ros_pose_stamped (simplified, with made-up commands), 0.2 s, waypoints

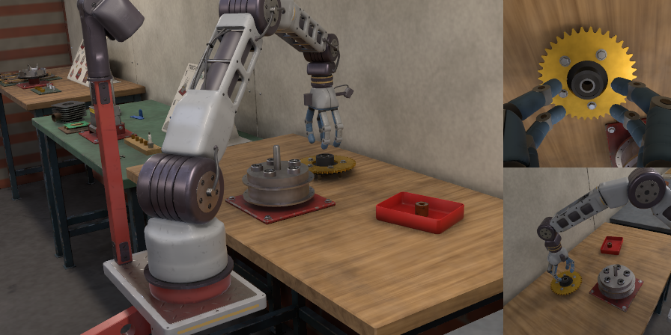R 879 324 939, 0 0 -100, -16 -99 0, 57, tips 19 -37 147, 18 36 147, -18 36 147, -18 -36 147. Camera -155 -1087 1398, 47 83 -29, 86 -51 -6
pose: {position: {x: 0.8788, y: 0.3244, z: 0.9395}, orientation: {x: 0.997, y: -0.083, z: 0.002, w: 0.000}}
gripper: {position: 0.0569}
thumb: {thumb_x: 0.0188, thumb_y: -0.0365, thumb_z: 0.1465}
index: {index_x: 0.0184, index_y: 0.0363, index_z: 0.1468}
middle: {middle_x: -0.0184, middle_y: 0.0363, middle_z: 0.1467}
ring: {ring_x: -0.0184, ring_y: -0.0358, ring_z: 0.1468}

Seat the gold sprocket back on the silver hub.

pose: {position: {x: 0.8788, y: 0.3244, z: 0.9145}, orientation: {x: 0.997, y: -0.083, z: 0.001, w: 0.001}}
gripper: {position: 0.0573}
thumb: {thumb_x: 0.0188, thumb_y: -0.0366, thumb_z: 0.1465}
index: {index_x: 0.0184, index_y: 0.0367, index_z: 0.1468}
middle: {middle_x: -0.0184, middle_y: 0.0366, middle_z: 0.1469}
ring: {ring_x: -0.0184, ring_y: -0.0361, ring_z: 0.1469}
